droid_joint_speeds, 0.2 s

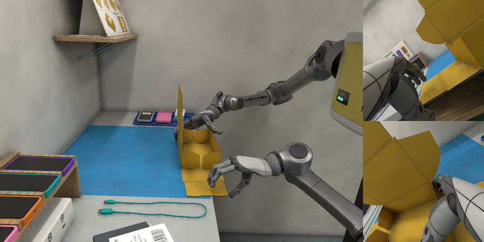R joints 5 57 -24 120 65 -29 70, 558 -229 907, 4 92 -40, 97 -13 -19, 104, tips 6 -39 115, 25 141 112, 6 142 113, -12 143 109. L joints 0 13 -54 116 -56 -68 65, 497 60 866, 59 5 -81, -81 -6 -59, 67, tips 12 -9 134, 25 -92 136, 6 -92 135, -12 -93 131. Torso joints 744. Base. Camera 633 731 1316, -1 -94 -34, -100 0 3

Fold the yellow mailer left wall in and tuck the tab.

[0.00, 0.00, 0.00, 0.00, 0.01, 0.00, 0.00, 0.00, 0.000, 0.000, 0.000, 0.000, 0.000, 0.000, 0.000, 0.000, 0.000, 0.000, 0.000, 0.000, 0.18, -0.01, 0.13, -0.19, 0.14, 0.09, 0.06, 0.36, 0.000, 0.000, 0.000, 0.000, 0.000, 0.000, 0.000, 0.000, 0.000, 0.000, 0.000, 0.000, 0.000, 0.000, 0.000, 0.00]
